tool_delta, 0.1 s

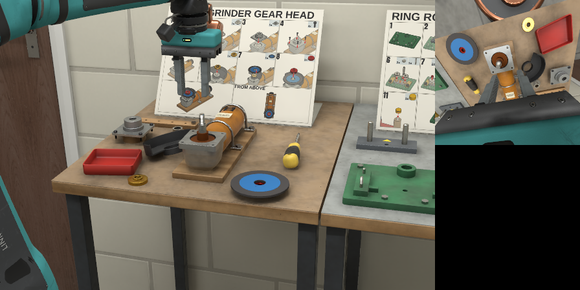R -60 356 1172, -1 100 1, -95 -1 31, 40. Camera 532, -1 38 93, 100 3 0

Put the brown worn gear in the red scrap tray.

R512480493501501500500
